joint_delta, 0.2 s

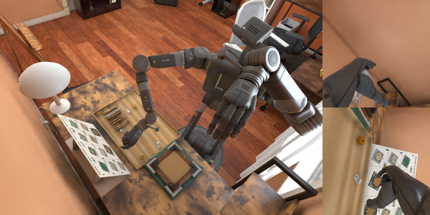R joints 83 52 -125 101 2 -60 56, 533 -368 71, 35 -69 -64, 89 45 0, 48, tips 15 3 124, 15 88 123, 6 43 75, -10 40 66, -21 39 59. L joints 124 13 -66 72 49 -88 51, 569 38 710, 59 0 -81, -81 0 -59, 96, tips 15 12 123, 21 -106 124, 4 -106 125, -13 -107 122, -28 -104 102. Torso joints 322. Base. Camera 893 35 1145, -53 -27 -81, -56 82 8

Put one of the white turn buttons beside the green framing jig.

R450477509455465509534487t501510486i501489485m500500500r500500500l500500500 L500500500501500499500500 B500500500
